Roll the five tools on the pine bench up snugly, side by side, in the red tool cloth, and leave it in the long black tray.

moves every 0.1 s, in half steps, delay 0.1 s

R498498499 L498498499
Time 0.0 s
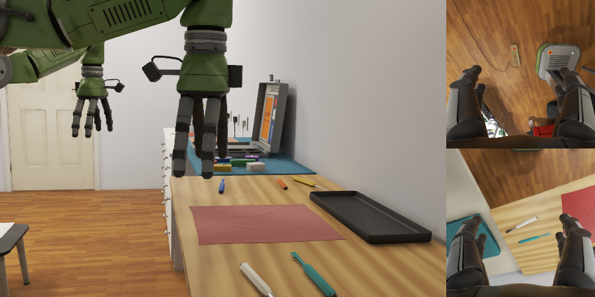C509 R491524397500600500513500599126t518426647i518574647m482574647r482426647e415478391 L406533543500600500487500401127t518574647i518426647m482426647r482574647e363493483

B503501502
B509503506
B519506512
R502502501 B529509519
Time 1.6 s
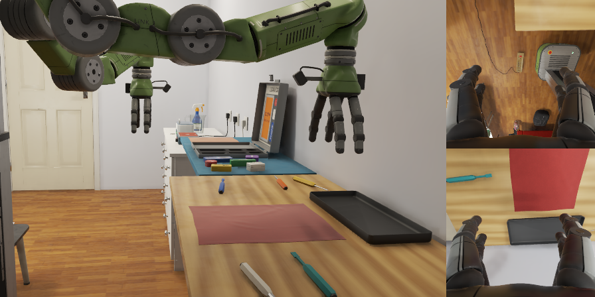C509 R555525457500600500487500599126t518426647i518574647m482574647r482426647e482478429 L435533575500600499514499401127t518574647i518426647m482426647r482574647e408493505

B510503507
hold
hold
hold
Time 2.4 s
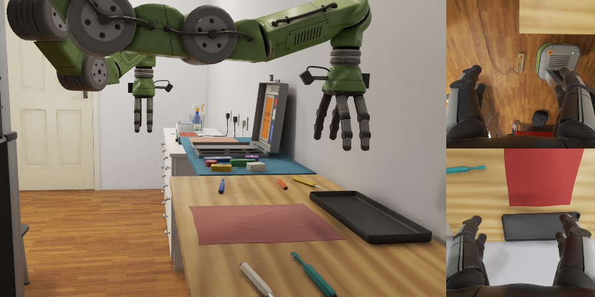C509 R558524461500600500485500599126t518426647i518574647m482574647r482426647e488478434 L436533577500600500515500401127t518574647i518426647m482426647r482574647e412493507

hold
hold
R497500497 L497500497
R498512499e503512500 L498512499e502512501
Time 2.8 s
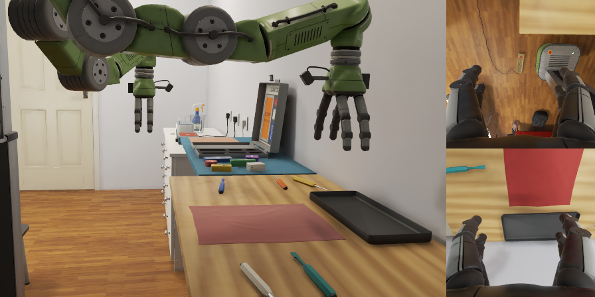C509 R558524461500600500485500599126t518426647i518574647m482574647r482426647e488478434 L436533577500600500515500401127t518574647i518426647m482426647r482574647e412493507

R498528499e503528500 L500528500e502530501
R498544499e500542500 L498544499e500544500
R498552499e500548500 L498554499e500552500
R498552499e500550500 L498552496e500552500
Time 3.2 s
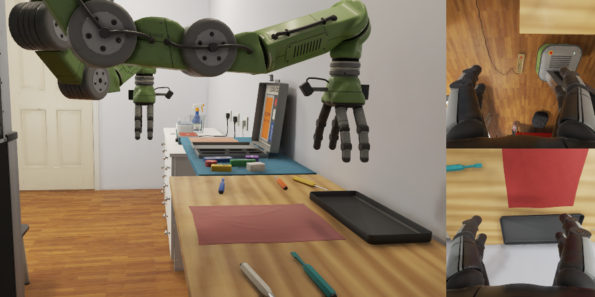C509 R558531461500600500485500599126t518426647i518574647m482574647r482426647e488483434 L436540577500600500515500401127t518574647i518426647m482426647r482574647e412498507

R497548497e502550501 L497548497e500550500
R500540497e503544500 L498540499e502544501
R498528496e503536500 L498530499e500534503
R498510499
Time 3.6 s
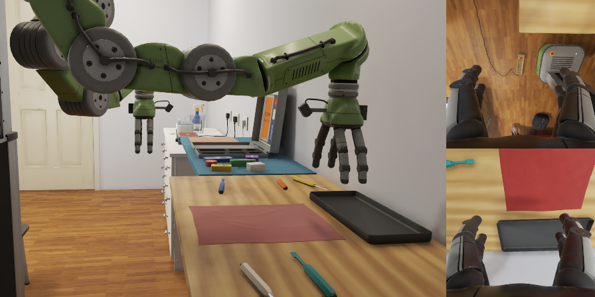C509 R558541461500600500485500599126t518426647i518574647m482574647r482426647e488493434 L436550577500600500515500401127t518574647i518426647m482426647r482574647e412508507

hold
hold
hold
hold
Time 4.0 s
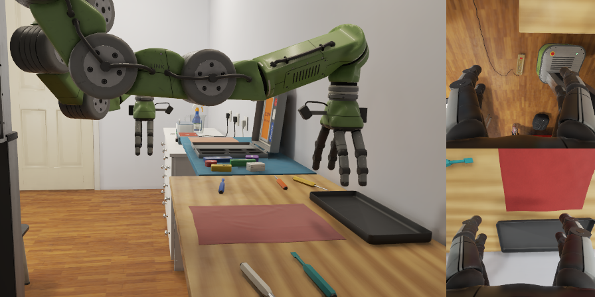C509 R558542461500600500485500599126t518426647i518574647m482574647r482426647e488495434 L436551577500600500515500401127t518574647i518426647m482426647r482574647e412510507

R491504480500516500500t500504500i500496500m500496500r500504500 L522504502t500496500i500504500m500504500r500496500e506512515
R484508459500532500500t500509500i500491500m500491500r500509500e495512491 L550510505500502500500t500490500i500510500m500510500r500490500e511524527
R478512438500550500500t500512500i500488500m500488500r500511500e491506485 L578516502500510500500t500488500i500512500m500512500r500488500e518524535
R474512424500562500500t500510500i500489500m500489500r500511500 L593516496500520500500t500490500i500511500m500511500r500489500e522516533
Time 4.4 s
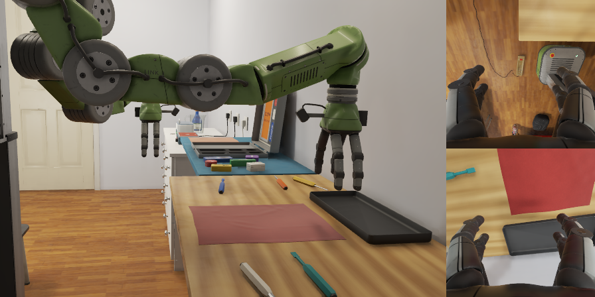C509 R557543456500600500499500600118t518433647i518567647m482567647r482433647e486498432 L443552578500600499514499401118t518567647i518433647m482433647r482567647e413513510

R467518417500568500500t500507500i500489500m500489500r500511500 L595518479501540498500t500493500i500511500m500511500r500489500
R497498497500500500500t500505500i500489500m500489500r500511500 L497498497500500500500t500495500i500511500m500511500r500489500
Rt500505500i500489500m500489500r500511500 Lt500495500i500511500m500511500r500489500
Rt500506500i500489500m500489500r500511500 Lt500494500i500511500m500511500r500489500
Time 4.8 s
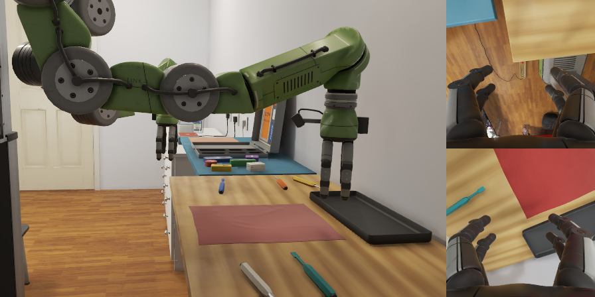C509 R554544449500600500519500598095t518443647i518553647m482553647r482446647e481501426 L451553577499600500508500400095t518557647i518447647m482447647r482553647e416515514

Rt500507500i500489500m500489500r500511500 L499502502t500493500i500511500m500511500r500489500
Rt500508500i500489500m500489500r500511500 Lt500492500i500511500m500511500r500489500
Rt500509500i500489500m500489500r500511500 Lt500491500i500512500m500512500r500488500
Rt500509500i500488500m500488500r500512500 Lt500491500i500512500m500512500r500488500
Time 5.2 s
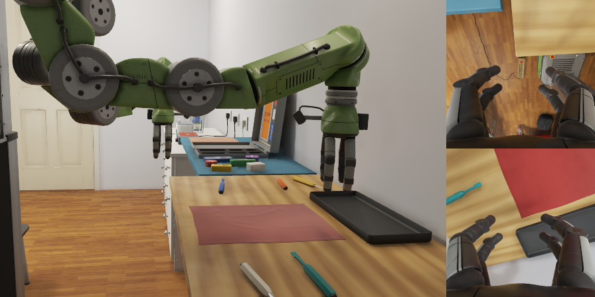C509 R555544450500600500517500599073t518451647i518541647m482541647r482459647e483499428 L451554578499600499509499400073t518548647i518459647m482459647r482541647e415514514

Rt500509500i500488500m500488500r500512500e502498501 Lt500491500i500512500m500512500r500488500e502508501
Rt500509500i500487500m500487500r500513500 Lt500491500i500512500m500512500r500488500
Rt500512500i500494500m500494500r500506500 Lt500488500i500506500m500506500r500494500
R495502488500510500500t500512500i500494500m500494500r500506500 L508500491500510500500t500488500i500506500m500506500r500494500
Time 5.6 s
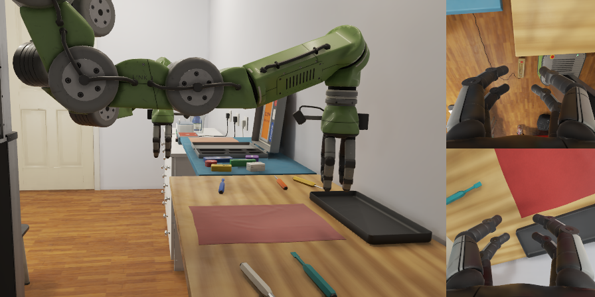C509 R555544450500600500517500599048t518463647i518526647m482526647r482473647e483499428 L451554577499600499509499400048t518537647i518473647m482473647r482527647e415515514

R487506466500526500500t500513500r500504500 L525502479500528500500t500487500
R477512440500546500500t500502499i500494499m500494499r500506499 L545504464500548500500t500498499i500507499m500507499r500493499
R498498496500500500500t500505498i500489497m500489497r500511497 L498498496500500500500t500495498i500511497m500511497r500489497
R507494523t500505498 Lt500496498
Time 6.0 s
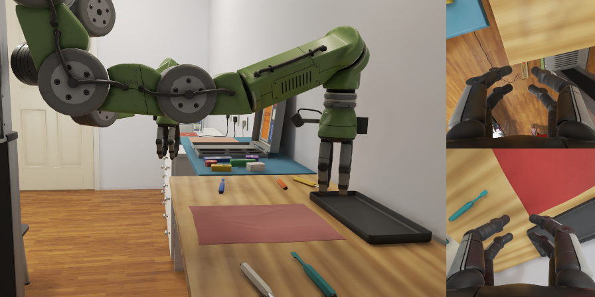C509 R552545443500600500536500593031t518474647i518521647m482521647r482479647e480502425 L457554573499600499488499401031t518526647i518479647m482479647r482521647e415515513

hold
hold
Rt500502500 Lt500498500
Rt500498501i500508502m500508502r500492502 Lt500502502i500491503m500491503r500509503
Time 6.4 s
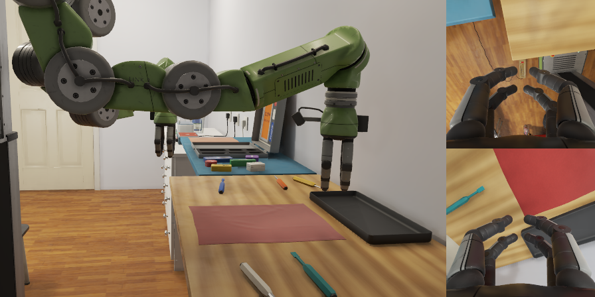C509 R554544447500600499525501597017t518480645i518513644m482513644r482487644e482501426 L453554576499600499500499400019t518521645i518487644m482487644r482513644e415515514

Ri500509502m500509502r500491502 Lt500501502
Rt500498501i500508502m500508502r500492502 L498498499t500501501i500492502m500492502r500508502e500506503
R497500497500502500500 L500500500500502500500
R491504482500514500500 L513502490500516500500
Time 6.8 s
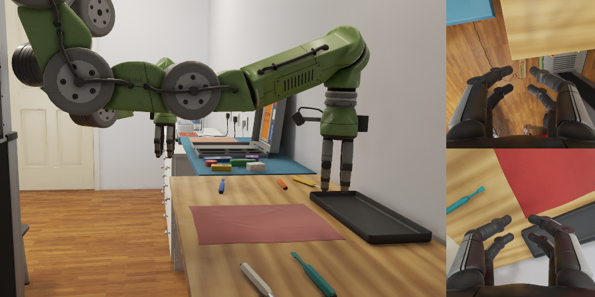C509 R553544447500600500525501597027t518478646i518521646m482521646r482479646e482501426 L453554576499600499500499400028t518522647i518479647m482479647r482521647e415516514

R486506460500530500500 L530502476500532500500
R497498497500500500500 L497498497500500500500
hold
hold
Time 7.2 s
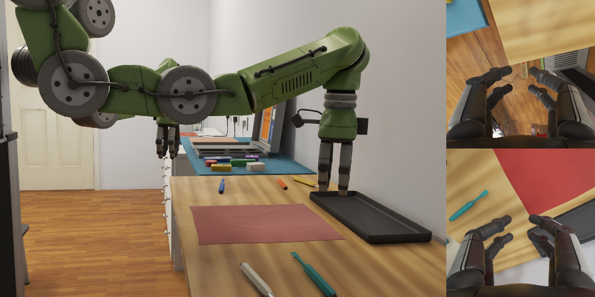C509 R553545445500600500529500596028t518478646i518522646m482522646r482478646e480502425 L454554575499600499495499400028t518522646i518478647m482478647r482522647e415516514

hold
hold
hold
hold
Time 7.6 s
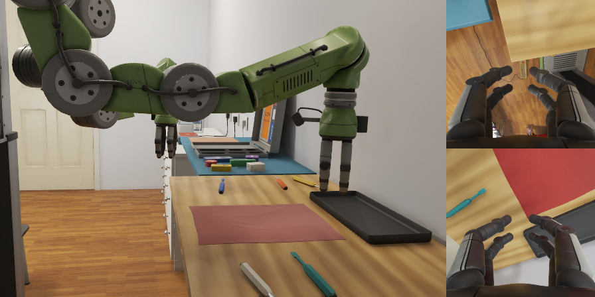C509 R553545446500600499528501596028t518478646i518522646m482522646r482478646e481501426 L454554575499600499496499400028t518522646i518478647m482478647r482522647e415516514

Le500506503
R498500496500502500500 L501500498500502500500
R492502481500514500500 L514502489500514500500
R486506463501530498500 L530502476500532500500
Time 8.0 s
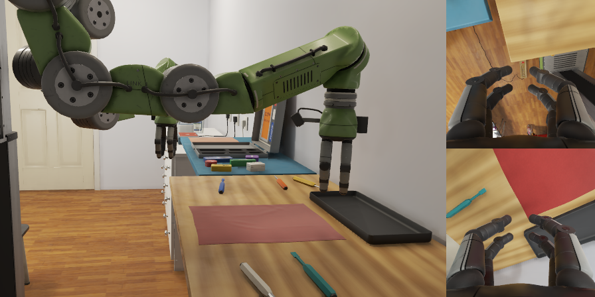C509 R553545446500600499529501596028t518478646i518522646m482522646r482478646e481502426 L454554575499600499495499400028t518522646i518478647m482478647r482522647e416517514

R497498497500500500500 L498498499500500500500
R504494514
hold
hold
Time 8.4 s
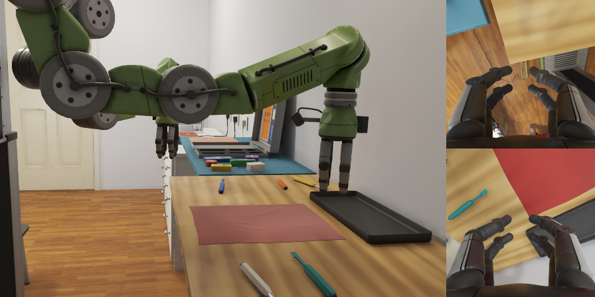C509 R553545444499600499532501595028t518478646i518522646m482522646r482478646e481502425 L455554574499600499493499400028t518522646i518478647m482478647r482522647e416517514

hold
R497500495500502500500 L501498498
R491502480500514500500 L525498505e513496516
R486508460501530498500 L551500513e527494530
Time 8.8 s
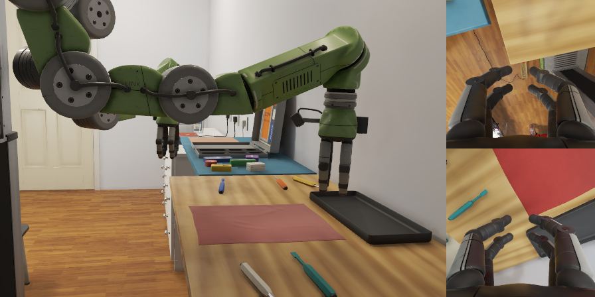C509 R552545444499600499533501594028t518478646i518522646m482522646r482478646e481502425 L456554575498600499493499400028t518522646i518478647m482478647r482522647e416517514

R478514438501548498500 L575502522e541494544
R472518423500560500500 L588502525
R469518415500566500500e466520462 L598500523501504498500
R467518414500568500500 L603500517501512498500
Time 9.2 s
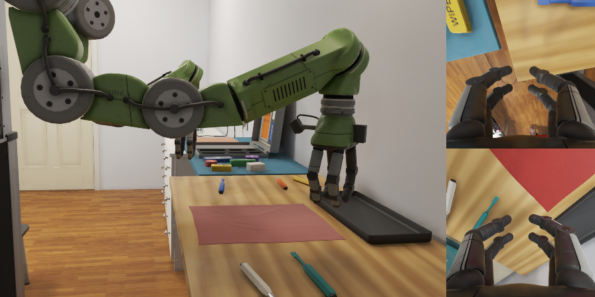C509 R548548431500600500564500577028t518478646i518522646m482522646r482478646e476508420 L471555579498600499493498400028t518522646i518478647m482478647r482522647e424516523

R467520414500568500500 L604502505503524497500
R467524411500566500500e470522468 L607504492503538497500
R468532409500558500500e467518468 L608506475501552496500
R469538415500548500500e472524472 L608506462501564496500e536498506
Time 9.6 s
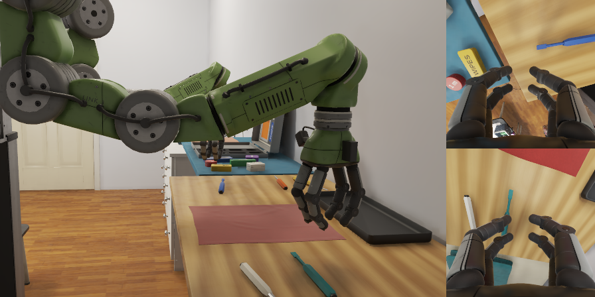C509 R541552414501600500592499540028t518478646i518522646m482522646r482478646e468512412 L493556580497600499473499404028t518522646i518478647m482478647r482522647e437515531

R473540432499530502500e486516486 L608508454501572496500e561490501
R482536449499516502500 L607506451500576497500
R490522474 L607506451500578497500
R495508491 L606510450500576497500
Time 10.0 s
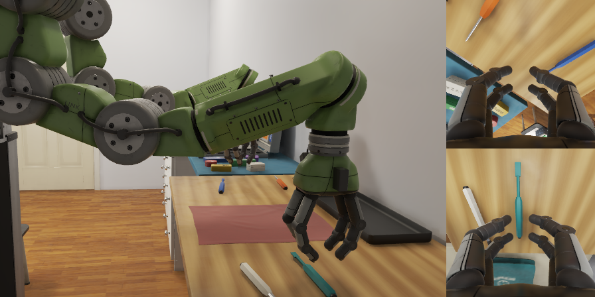C509 R537560401500600500598500521028t518478646i518522646m482522646r482478646e463516408 L515558571498600500430499429028t518522646i518478647m482478647r482522647e450512532

L606508450500576497500
L605506451499576494500
L589506457499566494500
L570504464500552497500
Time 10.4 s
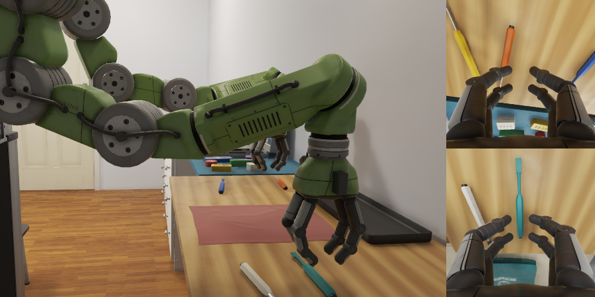C509 R537561401500600500598500521028t518478646i518522646m482522646r482478646e462517407 L537560561499600500404499473028t518522646i518478647m482478647r482522647e465507531

L538500479500530497500
L512498492
L498500499
hold
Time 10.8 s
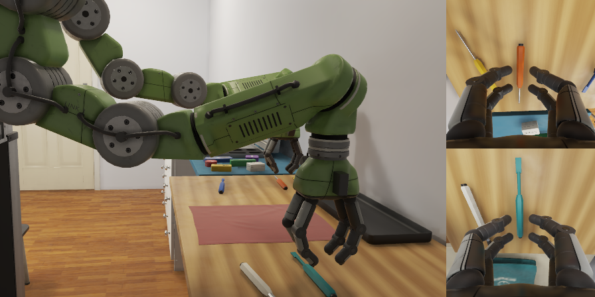C509 R537561400500600500598500521028t518478646i518522646m482522646r482478646e462517407 L544560557500600500400500491028t518522646i518478647m482478647r482522647e472503531

hold
hold
hold
L496498499
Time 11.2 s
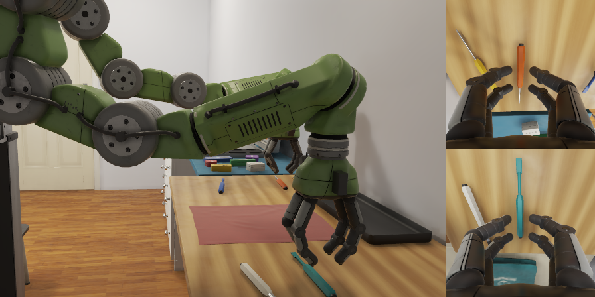C509 R537561400500600500598500521028t518478646i518522646m482522646r482478646e462517407 L544561557500600500400500491028t518522646i518478647m482478647r482522647e471503530

hold
hold
hold
L500512497e501492498
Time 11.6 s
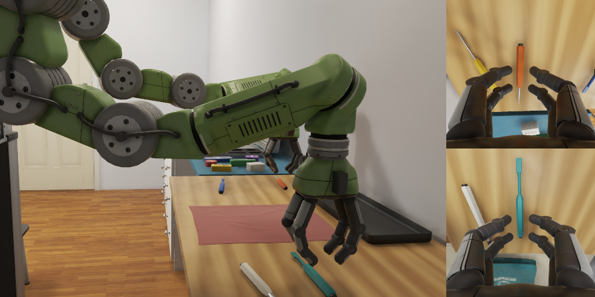C509 R537560400500600500598500521028t518478646i518522646m482522646r482478646e462517407 L544560557500600500400500491028t518522646i518478647m482478647r482522647e471503530

L501528496
L501538496
L500540497
L498536499
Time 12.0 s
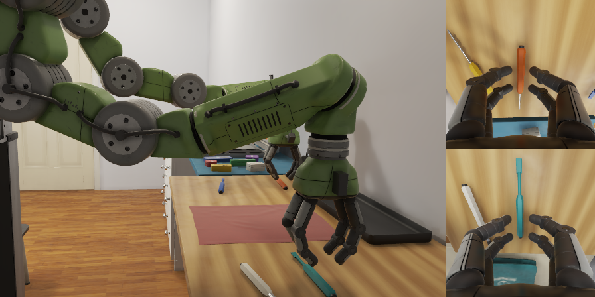C509 R537561400500600500598500521028t518478646i518522646m482522646r482478646e462516407 L544566557500600500400500491028t518522646i518478647m482478647r482522647e472503530

L497530497
L497516497
hold
hold
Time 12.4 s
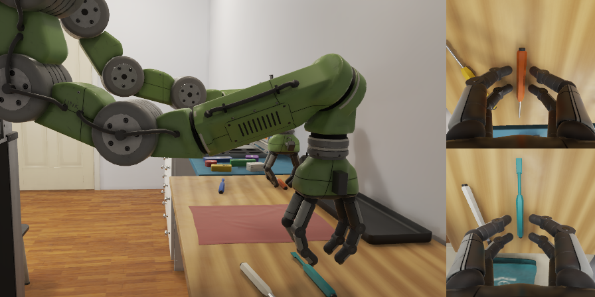C509 R537560400500600500598500521028t518478646i518522646m482522646r482478646e462516407 L544571557500600500400500491028t518522646i518478646m482478646r482522646e472506530

L497504500
Lt500498500i500503500m500503500r500498500
Lt500492500i500508500m500508500r500492500
Lt500496500i500503500m500503500r500497500
Lt500496499i500507498m500507498r500493498
Lt500494498i500510497m500510497r500490497
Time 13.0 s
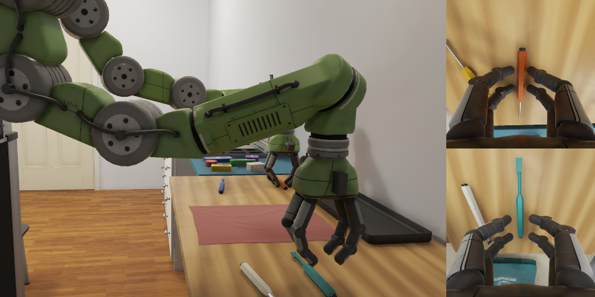C509 R537561400500600500598500521028t518478646i518522646m482522646r482478646e462516407 L545571557500600500400500491019t518517646i518482647m482483647r482518646e472506530

hold
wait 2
L497500500
L497494500
L497486500
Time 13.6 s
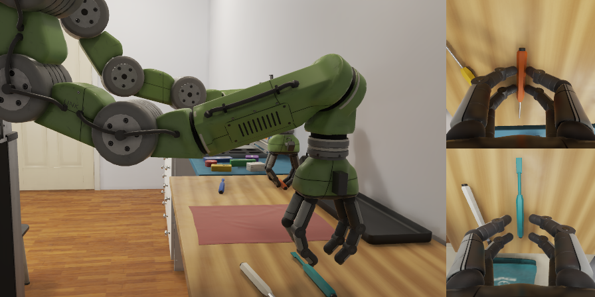C509 R537561400500600500598500521028t518478646i518522646m482522646r482478646e462516407 L544571557500600499400500491013t518515646i518487645m482486646r482514645e472506530

L498464499
L496444492
L491438467
L485448436
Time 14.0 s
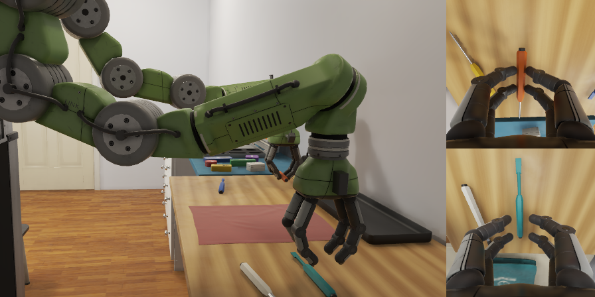C509 R537560401500600500598500521028t518478646i518522646m482522646r482478646e462516407 L544564556501600500400501491013t518515646i518487645m482486646r482514645e471504530

L482470408500498500500
L481492394
L479504387500496503500
L479504387
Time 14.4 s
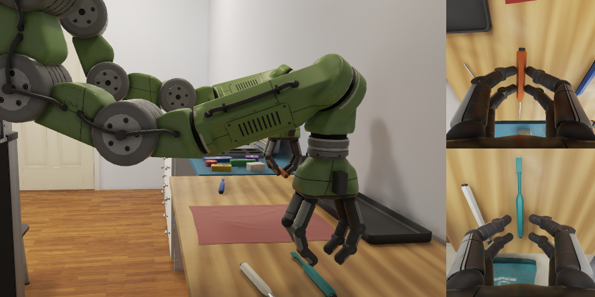C509 R537561400500600500598500521028t518478646i518522646m482522646r482478646e462516407 L541559537501600500401501490012t518515646i518487645m482486646r482514645e466507522

L479504387499496502500
L477504389e481514456
L479504390e483510458
L479504390497498500500e484508459
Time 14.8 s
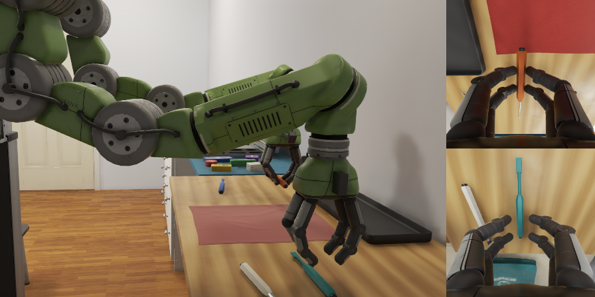C509 R537561400500600500598500521028t518478646i518522646m482522646r482478646e462516407 L537560514501600500401501488012t518515646i518487645m482486646r482514645e461511512

L479506390499496502500e487510459
L479504390500496500500e490510458
L479504390e492506460
L479502393497498500500
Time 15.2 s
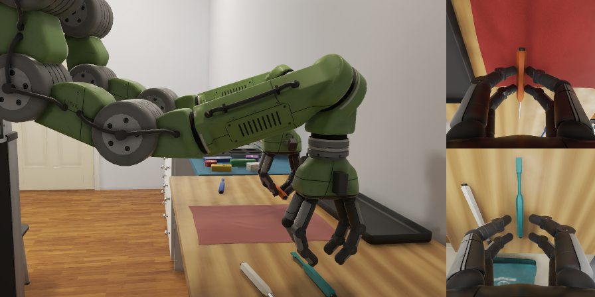C509 R537561400500600500598500521028t518478646i518522646m482522646r482478646e462516407 L533561492500600501401501485012t518515646i518487645m482486646r482514645e458513503

L482500411497498500500
L484500430
L490502461
hold
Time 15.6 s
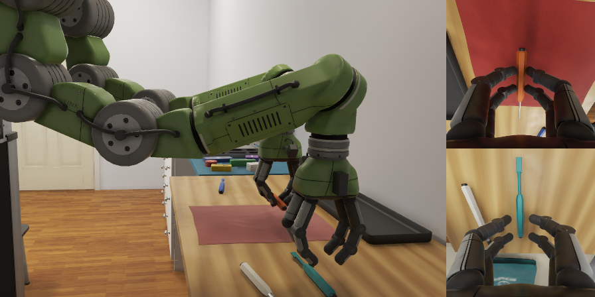C509 R537561400500600500598500521028t518478646i518522646m482522646r482478646e462516407 L530561474500600500401500484012t518515646i518487645m482486646r482514645e457514496

hold
hold
hold
hold
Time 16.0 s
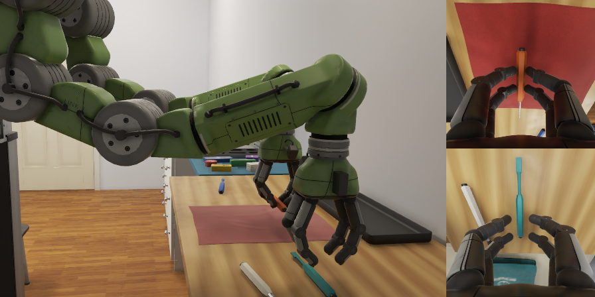C509 R537561400500600500598500521028t518478646i518522646m482522646r482478646e462516407 L530562474500600500401500484012t518515646i518487645m482486646r482514645e457514495

L497496503
hold
hold
hold
R497522500e497502500 L497516500e497498500
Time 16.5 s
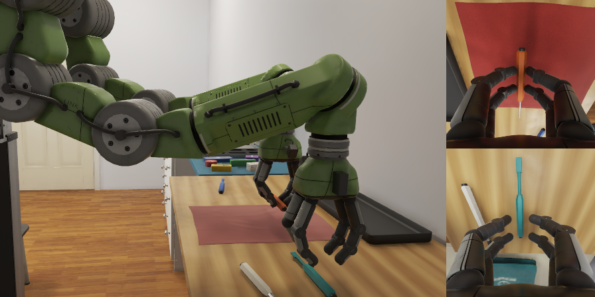C509 R537561400500600500598500521028t518478646i518522646m482522646r482478646e462516407 L530561474500600500401500484012t518515646i518487645m482486646r482514645e457514495

R497546500 L497534500
R497556500500498500500 L496544502
R497546500 L499540502
R497526500 L499524502
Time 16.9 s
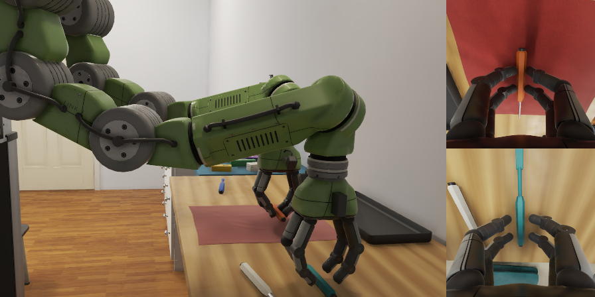C509 R537569400500600500598500522028t518478646i518522646m482522646r482478646e461519407 L529568474500600500401500484012t518515646i518487645m482486646r482514645e456515495

L499508502
R497504500
Rt500502500i500498500m500498500r500502500 Lt500497499i500504498m500505498r500495498
Rt500508500i500492500m500492500r500508500 L499500502t500499500i500501500m500502500r500498500
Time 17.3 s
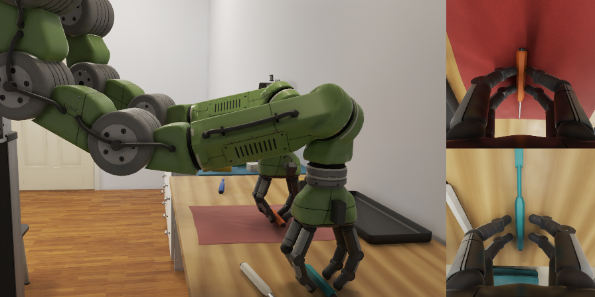C509 R537571400500600500598500522028t518478646i518522646m482522646r482478646e461520407 L530570474500600500401500484012t518515646i518487645m482486646r482514645e456517495

Rt500506500i500495500m500495500r500506500 Lt500501500i500499500m500499500r500501500
Rt500503499i500494498m500494498r500506498 Lt500501500i500499500m500499500r500501500
Rt500505498i500490497m500490497r500510497 Lt500502500i500498500m500498500r500502500
Rt500505498 Lt500502500i500497500m500497500r500502500
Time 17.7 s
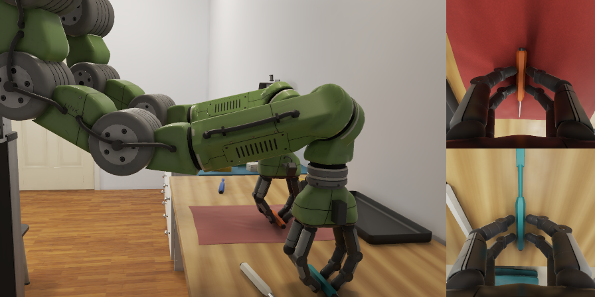C509 R537571400500600500598500522016t518484646i518516645m482515645r482484645e461520407 L530570474500600500401500484015t518516646i518485646m482485646r482515646e456517495

L497498500t500503500i500496500m500496500r500503500
Lr500503500
Ri500495498 Li500497501m500497501r500503501
Lt500501501
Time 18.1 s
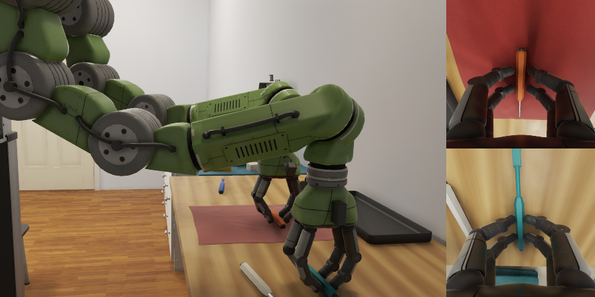C509 R537571400500600500598500522012t518485645i518513645m482514645r482486645e461520407 L529570474500600500401500484022t518519646i518481646m482481646r482519646e456517495

hold
Lt500501500
L499494502
R496496502 L499472502
R496486502 L496448505t500502500i500498500m500498500r500502500
R497462500 L486436527
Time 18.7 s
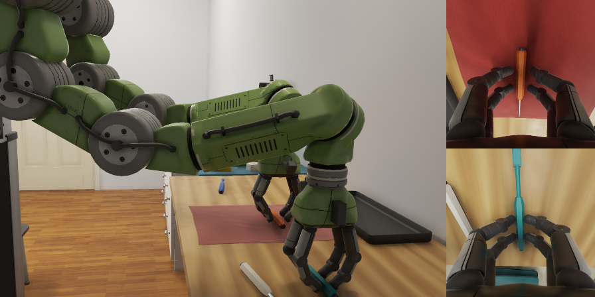C509 R537571400500600500598500522012t518485645i518513645m482514645r482486645e461520407 L530569474500600500401500484024t518520646i518480647m482480647r482520647e456516495

R496442507501500498500 L472442557500504500500
R491438534502502494500 L458464587500506500500
R484450567502502491500 L449488603502508501500
R480472594503502487500 L447502609500508503500
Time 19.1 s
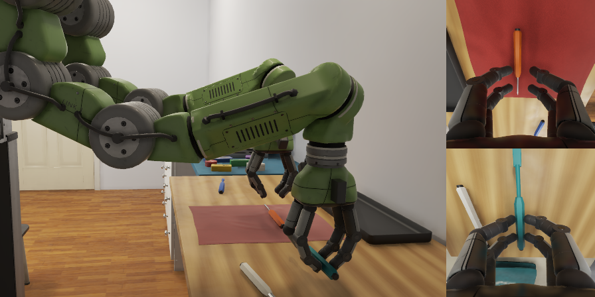C509 R537562402502600501598498521012t518485645i518513645m482514646r482486646e460517408 L525558484501600499401501487028t518522647i518478647m482478647r482522647e451514500

R478492609503502484500 L447504609500508503500
R476504612503502484500 L448504608502510501500
R477506610504502485500 L448504608502510501500
R477506610505502484500 L447504609502508501500e457490524
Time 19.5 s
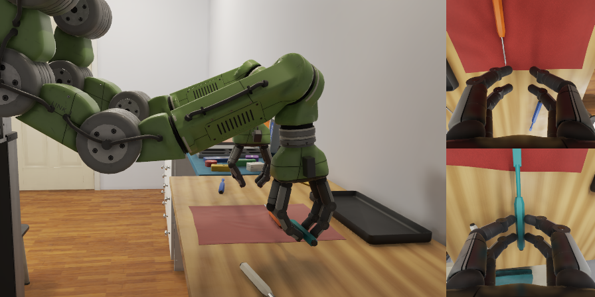C509 R533559423512599502597487520012t518485645i518513645m482514646r482486646e452522414 L515558506501600499400501493028t518522647i518478647m482478647r482522647e440516508

R476506612505502484500e481512510 L447504609503508503500e461490522
R476504612504502483500e472514518 L447504609503508503500e468490520
R476504612504502483500 L450502606502508501500
R477504610505502481500 L457502591502508501500
